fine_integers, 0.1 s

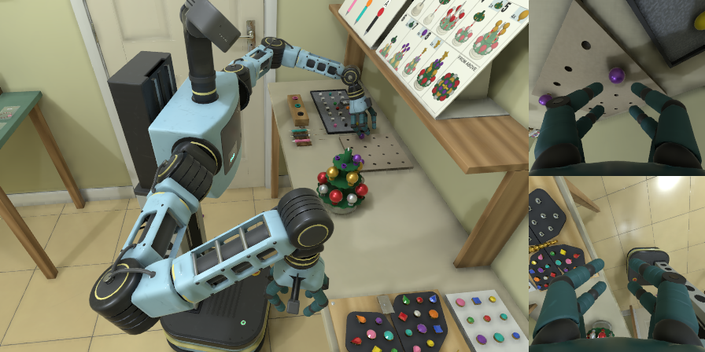R 337 -420 1005, 0 0 -100, -100 2 0, 32, tips 19 -24 131, 19 24 131, -19 23 131, -19 -24 131. L 532 439 843, 41 -23 -88, 49 87 0, 36, tips 19 26 131, 19 -26 131, -19 -26 131, -19 26 131. Base. Camera 340 -765 1601, -13 74 -65, 99 17 0
33685,-42034,100476,22013,-22347,6,3187,1855,-2399,13089,1857,2408,13094,-1857,2348,13083,-1857,-2359,13093,53239,43914,84318,6708,25807,-1670,3598,1881,2624,13090,1857,-2594,13088,-1857,-2628,13079,-1857,2606,13076,0,0,0

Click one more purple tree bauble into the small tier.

33669,-42055,100471,22013,-22347,-2,3147,1821,-2334,13096,1857,2397,13090,-1857,2336,13084,-1857,-2321,13094,53248,43874,82387,6696,25813,-1643,3602,1882,2638,13084,1857,-2603,13081,-1857,-2636,13073,-1857,2614,13070,3,10,-2
